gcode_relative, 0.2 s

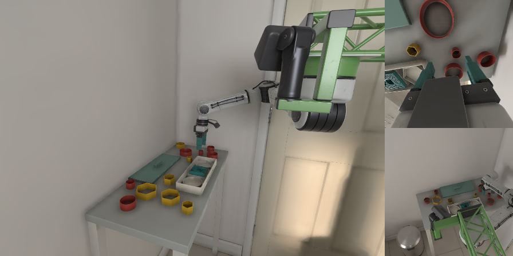R 771 -351 68, 0 0 -100, 0 -100 0, 77. Camera 509 640 434, 30 -92 -25, -95 -32 4

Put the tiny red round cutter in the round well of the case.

G91 G1 X4.0 Y-14.8 Z-8.8
